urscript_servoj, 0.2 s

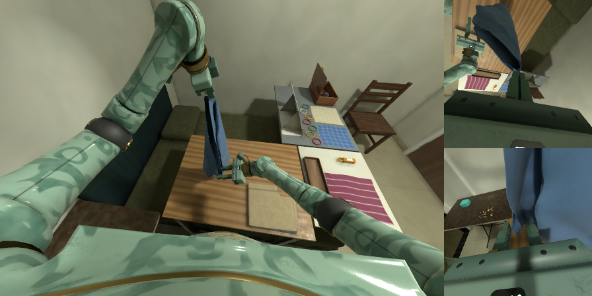R joints 33 11 -59 50 130 -57 -86, 415 49 1137, 0 91 -42, 100 0 0, 31. L joints 63 14 -40 99 103 -144 -148, 514 82 1495, 39 -18 -90, 91 24 35, 2. Torso joints 738. Base. Camera 86 7 1768, 61 6 -79, 9 -100 0
servoj([0.5720, 0.1834, -1.0350, 0.8771, 2.2637, -0.9968, -1.5088]) # right
rq_move(184) # right
servoj([1.0955, 0.2521, -0.6929, 1.7274, 1.7966, -2.5050, -2.5888]) # left
rq_move(250) # left
set_torso([0.738])
set_base([0.000, 0.000, 0.0000])

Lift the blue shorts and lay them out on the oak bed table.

servoj([0.5736, 0.1723, -1.0324, 0.8599, 2.2650, -0.9997, -1.5160]) # right
rq_move(207) # right
servoj([1.0966, 0.2532, -0.6931, 1.7293, 1.7984, -2.5058, -2.5879]) # left
rq_move(252) # left
set_base([0.000, 0.000, -0.0002])
